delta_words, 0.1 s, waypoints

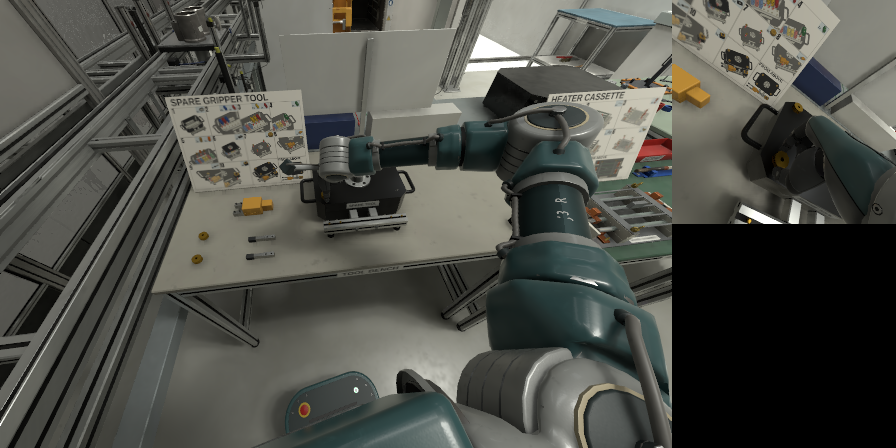R -32 468 476, -2 100 0, -12 0 99, 10, tips 13 29 124, 17 63 125, 6 45 63, -10 43 56, -22 42 50. Base. Head -17 52. Camera 1421, 0 79 61, 100 0 0

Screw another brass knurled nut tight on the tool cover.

R right 0 tipaway 0 close 10t511540480i506463480m500499500r500500500l500500500 B501500500
